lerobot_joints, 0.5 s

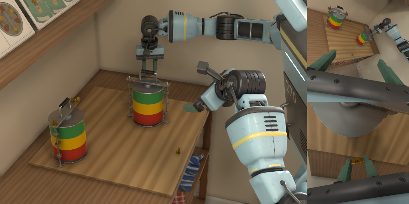R joints 73 59 -55 60 -108 90 -96, 505 -572 163, 0 -1 -100, 100 5 0, 31. L joints 77 44 -39 132 84 -71 -139, 390 71 438, 33 -77 -55, -71 -59 38, 110. Torso joints 497. Base. Camera 579 1136 1074, -4 -85 -53, -100 5 0
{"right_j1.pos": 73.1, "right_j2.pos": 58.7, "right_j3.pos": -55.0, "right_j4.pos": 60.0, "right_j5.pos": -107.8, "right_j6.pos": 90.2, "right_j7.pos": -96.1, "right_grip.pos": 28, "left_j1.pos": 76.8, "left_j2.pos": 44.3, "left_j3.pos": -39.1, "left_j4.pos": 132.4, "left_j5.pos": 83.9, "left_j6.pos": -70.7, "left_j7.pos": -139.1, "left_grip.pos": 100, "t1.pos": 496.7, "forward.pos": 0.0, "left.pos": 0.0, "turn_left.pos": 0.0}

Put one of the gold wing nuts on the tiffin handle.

{"right_j1.pos": 88.4, "right_j2.pos": 44.4, "right_j3.pos": -60.6, "right_j4.pos": 44.0, "right_j5.pos": -111.0, "right_j6.pos": 95.6, "right_j7.pos": -144.8, "right_grip.pos": 0, "left_j1.pos": 76.8, "left_j2.pos": 44.3, "left_j3.pos": -39.1, "left_j4.pos": 132.4, "left_j5.pos": 83.9, "left_j6.pos": -70.7, "left_j7.pos": -139.1, "left_grip.pos": 100, "t1.pos": 496.7, "forward.pos": 0.1, "left.pos": -0.2, "turn_left.pos": 0.0}
